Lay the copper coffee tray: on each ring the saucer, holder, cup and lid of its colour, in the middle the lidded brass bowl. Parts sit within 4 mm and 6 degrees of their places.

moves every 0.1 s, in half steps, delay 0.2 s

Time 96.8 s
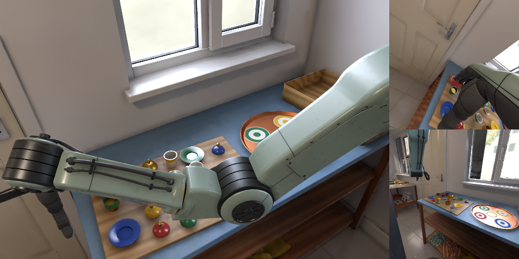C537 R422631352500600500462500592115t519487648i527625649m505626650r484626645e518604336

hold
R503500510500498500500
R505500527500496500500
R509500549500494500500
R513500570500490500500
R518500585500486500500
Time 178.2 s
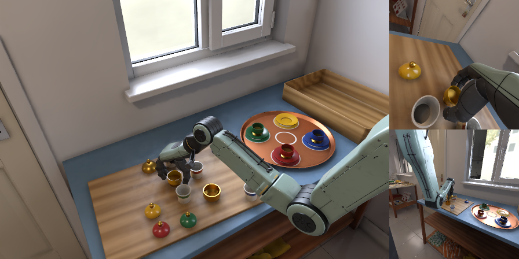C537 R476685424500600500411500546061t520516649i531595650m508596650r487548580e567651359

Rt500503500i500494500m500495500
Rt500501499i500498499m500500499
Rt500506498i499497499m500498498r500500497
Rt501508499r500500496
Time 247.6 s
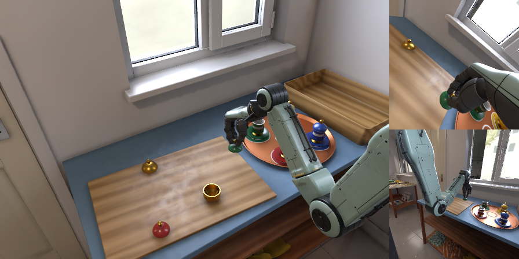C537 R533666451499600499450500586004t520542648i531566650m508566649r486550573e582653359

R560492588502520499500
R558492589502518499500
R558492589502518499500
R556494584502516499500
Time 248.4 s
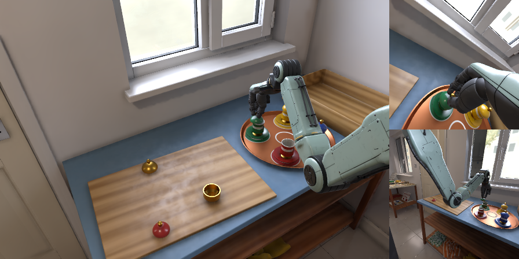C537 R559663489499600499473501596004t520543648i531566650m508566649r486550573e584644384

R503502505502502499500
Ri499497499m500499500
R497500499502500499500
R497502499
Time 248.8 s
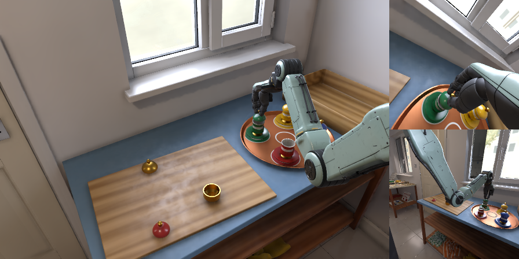C537 R562665493500600500476500597004t520543648i531566650m508566649r486550573e585643387

R498510501
R496518502
R498518501
R498512501
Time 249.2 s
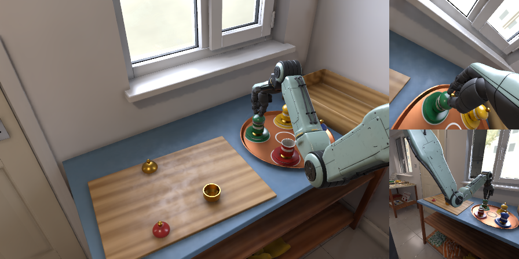C537 R561666493500600500476500597004t520543648i531566650m508566650r486550573e585643387

R500506500
hold
hold
hold
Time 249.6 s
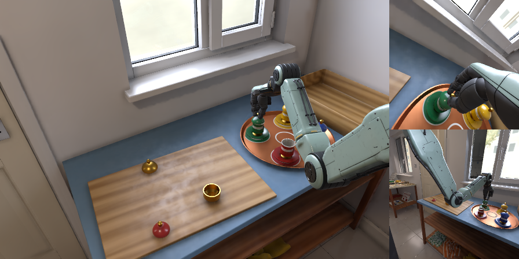C537 R561668493500600500475500597004t520543648i531566650m508566650r486550573e585644386

R500502500t500502500i499498500
Rt501500500i500499500m500499500
Rt500499500i500501500m500501500
Rm500502500
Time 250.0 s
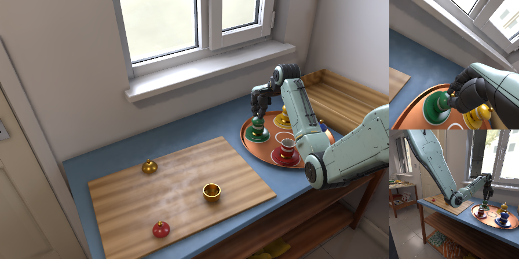C537 R561668493500600500475500597005t520542649i531566651m508566650r486550573e585644386

R500500500t500499500i500502500m500502500
R500494500i500502500m500502500
R500478500t500495500i500506500m500506500
R496464496t500492500i500510500m500510500r500499503
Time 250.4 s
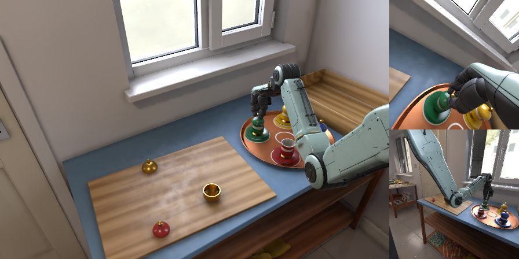C537 R561668493500600500475500597009t520540649i531568650m508568650r486550573e585644386

R482458478500496500500t500491500i500511500m500510500r500499505
R465460457500494500500t500495500r500499505
R450474436500490500500t500499500
R439492423497488499500
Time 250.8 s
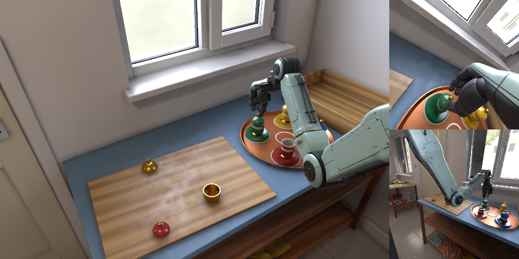C537 R558661490500600501474499596027t520532649i531578650m508578650r486548577e584643386

R434504419497486499500r500500501
R434510419500484500500
R434514419498484501500
R434512419498482501500
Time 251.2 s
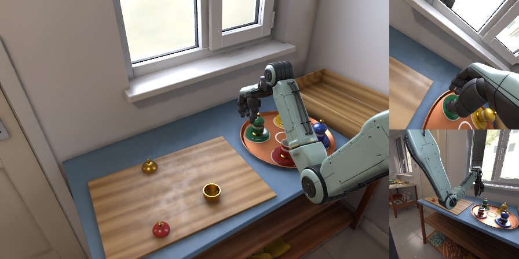C537 R543659471500600501463499593029t520532649i531580650m508580650r486548579e581648374

R434512419498480501500
R434512419498480501500
R434512419498482501500
R434512419498482501500
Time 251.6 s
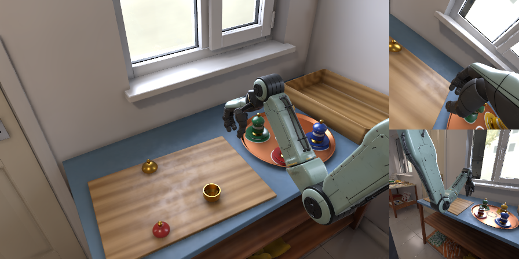C537 R530662455500600501452499588029t520532649i531580650m508580650r486548580e580651366

R434512419498480501500
R434512419498478501500
R435512421498480501500
R437512420498480501500
